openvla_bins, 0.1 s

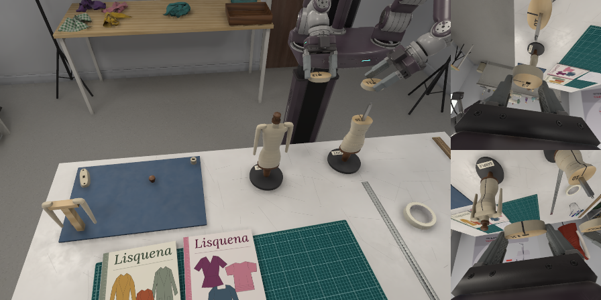R 325 -259 996, 5 100 8, 99 -6 8, 79. L 497 -231 974, -68 51 52, 11 77 -62, 55. Base. Camera 975, 1 -68 -73

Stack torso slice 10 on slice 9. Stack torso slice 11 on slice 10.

128 128 128 128 128 128 200 128 128 128 128 128 128 137 126 134 129
